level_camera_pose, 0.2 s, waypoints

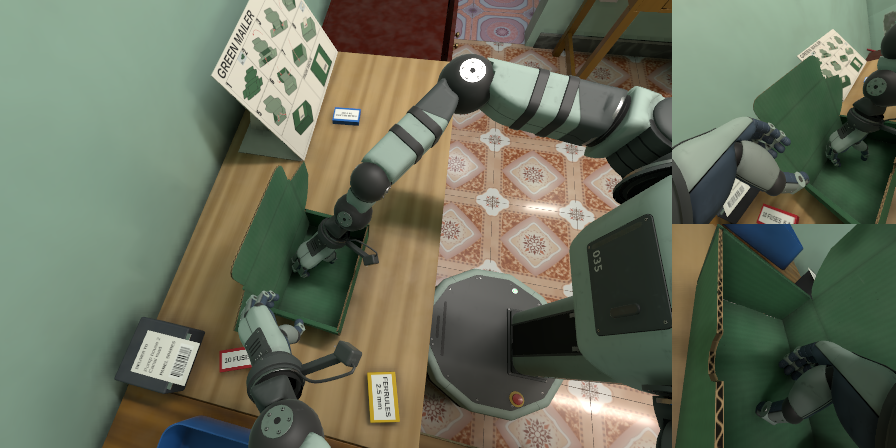R -92 696 197, -1 100 -1, -91 -1 -41, 51, tips 13 6 104, 17 70 105, 3 69 105, -11 71 103. L -114 490 68, 13 91 39, 75 17 -64, 40, tips 13 -13 104, 18 -66 105, 4 -66 105, -11 -66 102. Base. Camera 1510, -7 92 40, 100 7 0
R477674299499600499409499459051t500500500i500500500m500500500r500500500 L471623267513591539575517436040t500500500i500500500m500500500r500500500 B500500500

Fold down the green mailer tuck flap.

R478676300499600500409499458048t500504501i500499500m500501500r500501500 L465607271501583556588526460041 B501500500
